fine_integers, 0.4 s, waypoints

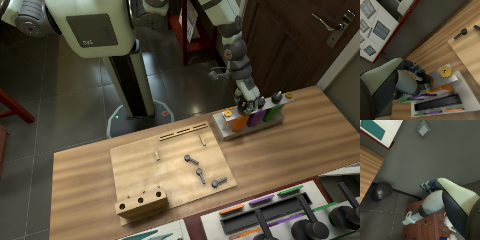R 475 -329 1239, 1 1 -100, 96 -29 0, 81, tips 13 -10 103, 18 89 104, 3 90 105, -11 90 102. L 401 508 947, -1 0 -100, -83 -56 1, 27, tips 14 -20 104, 20 -59 105, 5 -61 105, -8 -34 50. Base. Camera 812 277 1536, -54 1 -84, 7 100 -3
47472,-32933,123910,-25202,-18738,-143,8060,1255,-1035,10329,1774,8898,10428,332,8962,10528,-1053,8989,10218,40097,50764,94700,27683,-14662,-114,2726,1363,-2015,10422,1987,-5923,10549,462,-6078,10509,-818,-3363,4995,0,0,0

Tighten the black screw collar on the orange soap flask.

47505,-32951,123878,-25184,-18766,-148,8060,1251,-1033,10330,1776,8897,10428,329,8961,10529,-1056,8988,10219,40177,50810,94691,18350,-25441,-126,1249,1189,-2969,10218,1901,-5355,10441,458,-5455,10337,-819,-3412,4853,-19,11,3
